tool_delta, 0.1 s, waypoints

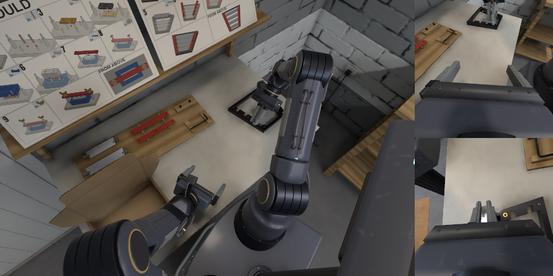R 231 870 565, -40 73 -55, -63 22 75, 11. L 32 806 290, 45 54 71, 85 -1 -53, 110. Base. Camera 1755, 4 88 48, 100 -4 0

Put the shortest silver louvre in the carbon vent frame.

R481490491497499499489 L500500500501501499500 B500500500
